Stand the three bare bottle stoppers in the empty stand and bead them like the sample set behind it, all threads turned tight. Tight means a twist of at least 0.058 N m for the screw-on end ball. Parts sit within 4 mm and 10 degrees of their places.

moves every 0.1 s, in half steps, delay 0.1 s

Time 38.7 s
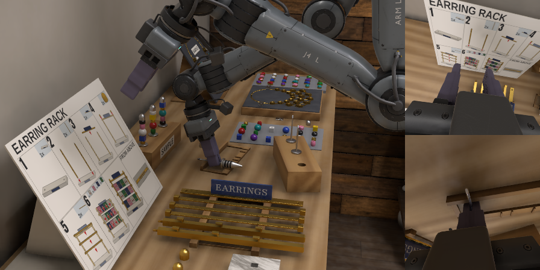C521 R508659616532594488536500593003e568563610 L467578515444582512520499598040e577571489

R513442496502492512500
R528440488503486521500
R537450484504482525500
R537460484504480527500
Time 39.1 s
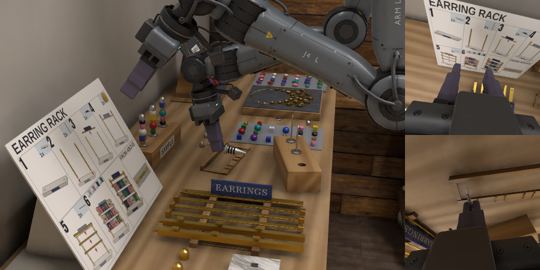C521 R511647615524597491531501595003e584569609 L467578515444582512520499598040e577571489

R537464484504478527500
R537464482503478529500
R535464481503480529500
R537464482503480529500
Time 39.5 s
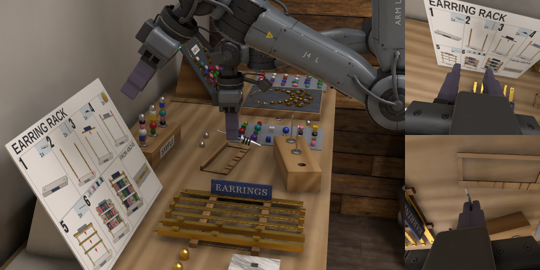C521 R519638611503600496514503599003e607572608 L467578515444582512520499598040e577571489

R535466481503482531500
R538470480503484531500
R536474479503486533500
R535478481501488533500
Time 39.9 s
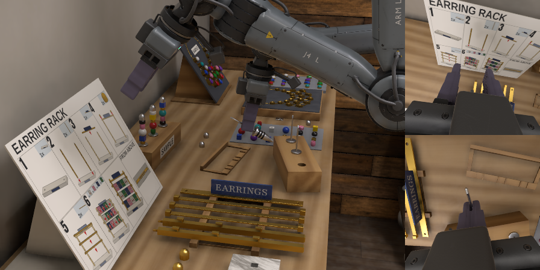C521 R527631607480598498500502600003e629569608 L467579515444582512520499598040e577571489

R535484481498490534500
R534486479498494536500
R536490479496496536500e581454491
R533492481497496534500e572452493
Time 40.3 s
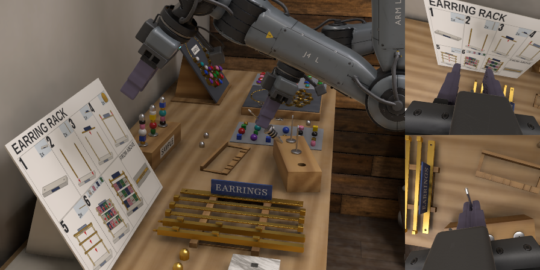C521 R535626602455589495492501600003e649561607 L467578515444582512520499598040e577571489

R533494481496496536500
R533492481496498536500
R535492481494498536500
R533492481496496536500
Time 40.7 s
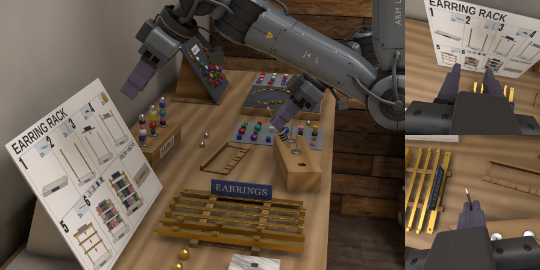C521 R543625598433574491489501599003e664550607 L467579515444582512520499598040e577571489

R533492481496496536500
R535492481496496536500
R535490481496496536500
R535494481497496534500
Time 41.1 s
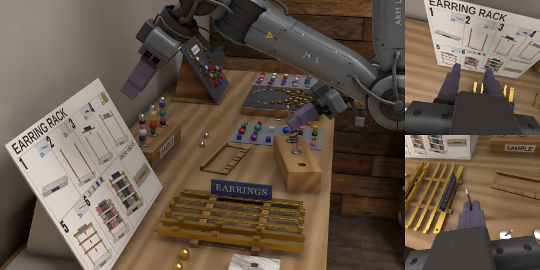C521 R551623593416553487486501599003e671543609 L467579515444582512520499598040e577571489

R527516486498498526500
R516538490497498516500
R505544495
R500538500500500502500
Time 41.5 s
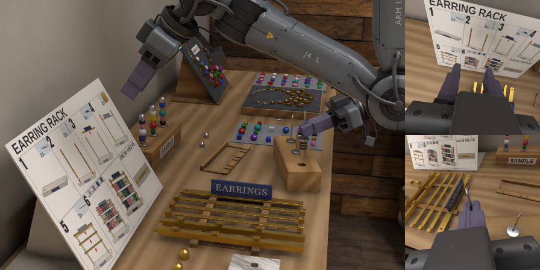C521 R557627590408535484483500599003e671543611 L468579515444582512520499598040e577571489

R500522500
R500508500
hold
hold
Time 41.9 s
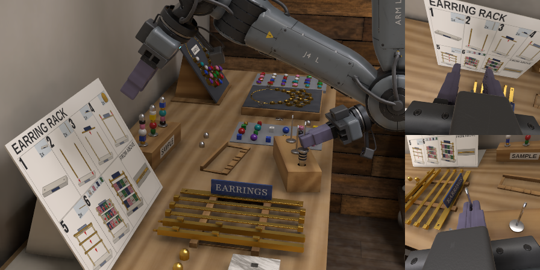C521 R557632590407534484483500599003e668546610 L467578515444582512520499598040e577571489

R500512502
R500526502
R500530500
R500530498
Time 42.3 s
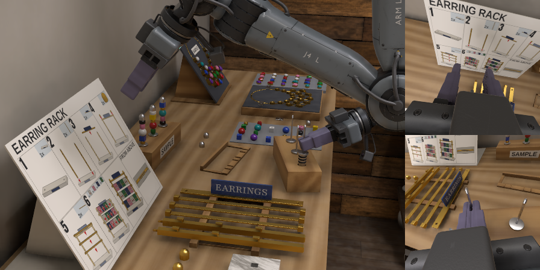C521 R557635590407534484483500599003e667548610 L467579515444582512520499598040e577571489

R500526500
R500522500500500500521
R500514500
hold
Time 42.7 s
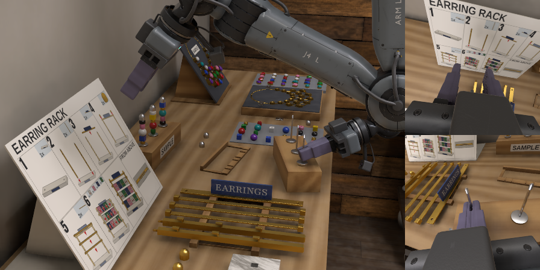C521 R557641590407534484483500599003e663551610 L467578515444582512520499598040e577571489

hold
hold
hold
hold
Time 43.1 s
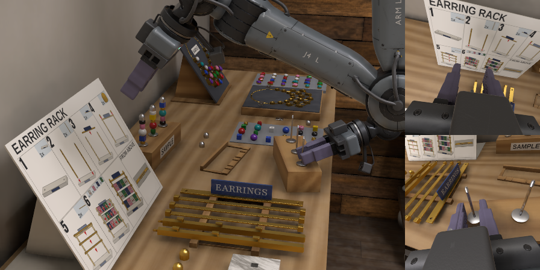C521 R557642590407534484483500599024e663551610 L467579515444582512520499598040e577571489

hold
R500474500
R500444500
R502418500500500498500
R502408502501500496540
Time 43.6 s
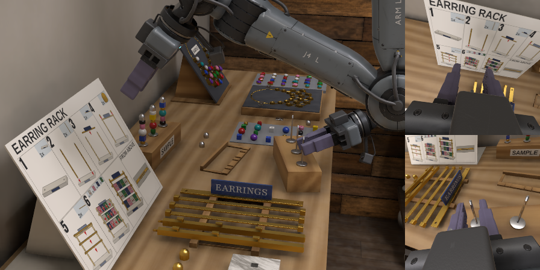C521 R557633590407534484483500599024e666548610 L467579515444582512520499598040e577571489

R503432507505498485540
R503464507509494471540
R503486507507492467540
R505496509508494465540
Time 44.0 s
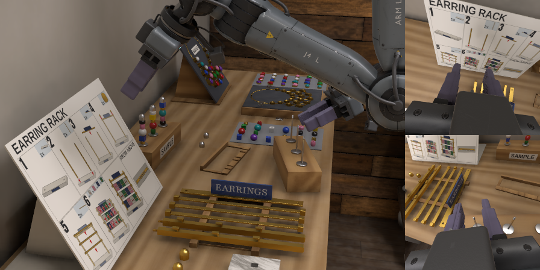C521 R558621591415549483480499598039e675538613 L467579515444582512520499598040e578571489

R507500509510494465540
R507500507510494465533
R507500509508494465500
R507500509508494463500
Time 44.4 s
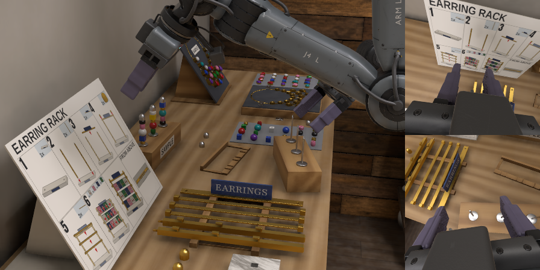C521 R559620593432571484475499597094e676537615 L467579515444582512520499598040e577571489

R508500511508496463500
R508500511508500465500e480526485
R508500513505510466500
R508500513501518468500
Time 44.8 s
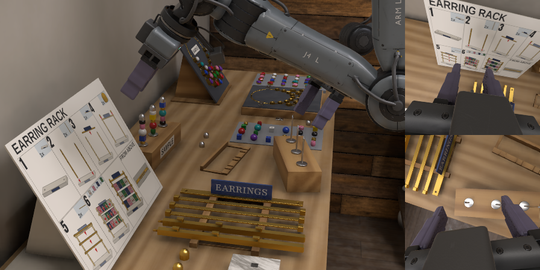C521 R561620596454588488474500597094e672542614 L467579515444582512520499598040e577571489

R506500515500524474500
R504500515499530480500 L500500500
R506502513499532482500
R506502515499532482500e469530527
